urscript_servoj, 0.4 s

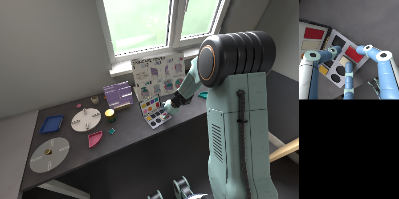R joints 21 23 117 56 18 97, 466 -134 35, 36 8 -93, -91 -18 -37, 37, tips 0 -26 147, 23 13 147, -24 14 147. Torso joints 167. Base. Camera 54 176 669, 64 -29 -71, -41 -91 0
servoj([0.3603, 0.4101, 2.0414, 0.9725, 0.3171, 1.7013])
rq_move(188)
set_thumb([0.000, -0.026, 0.147])
set_index([0.023, 0.013, 0.147])
set_middle([-0.024, 0.014, 0.147])
set_torso([0.167])
set_base([0.000, 0.000, 0.0000])

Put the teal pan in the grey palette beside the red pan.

servoj([0.2939, 0.3502, 2.0590, 0.8524, 0.3242, 1.7875])
rq_move(181)
set_thumb([0.000, -0.029, 0.147])
set_index([0.025, 0.014, 0.147])
set_middle([-0.025, 0.015, 0.147])
